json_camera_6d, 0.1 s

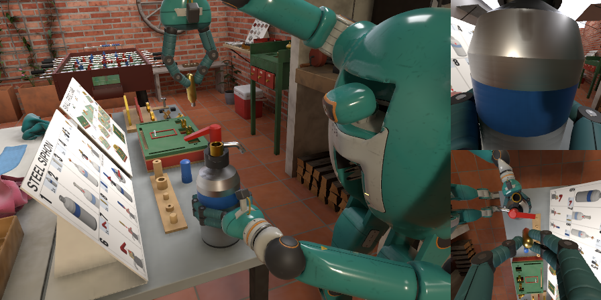R -66 -140 595, 4 90 44, -95 17 -27, 8, tips 0 -13 145, 12 12 146, -12 12 146. L -25 108 718, -55 -34 76, 83 -27 48, 74, tips 0 46 145, 12 -45 146, -12 -45 146. Base. Camera 501, -4 -90 -43
{"right": {"position": [-0.066, -0.140, 0.595], "rotation": [0.319, 0.409, -0.855, -0.947, 0.171, -0.272], "gripper": 0.008, "thumb": [0.000, -0.013, 0.145], "index": [0.012, 0.012, 0.146], "middle": [-0.012, 0.012, 0.146]}, "left": {"position": [-0.025, 0.108, 0.718], "rotation": [-0.043, -0.900, -0.434, 0.833, -0.272, 0.481], "gripper": 0.074, "thumb": [0.000, 0.046, 0.145], "index": [0.012, -0.045, 0.146], "middle": [-0.012, -0.045, 0.146]}, "base": [0.000, 0.000, 0.000]}

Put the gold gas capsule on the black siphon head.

{"right": {"position": [-0.034, -0.119, 0.559], "rotation": [0.319, 0.405, -0.857, -0.947, 0.171, -0.272], "gripper": 0.000, "thumb": [0.000, -0.003, 0.141], "index": [0.012, 0.004, 0.143], "middle": [-0.012, 0.005, 0.143]}, "left": {"position": [-0.024, 0.108, 0.717], "rotation": [-0.045, -0.900, -0.433, 0.833, -0.273, 0.481], "gripper": 0.058, "thumb": [0.000, 0.019, 0.143], "index": [0.012, -0.020, 0.142], "middle": [-0.012, -0.020, 0.142]}, "base": [0.000, 0.000, 0.000]}
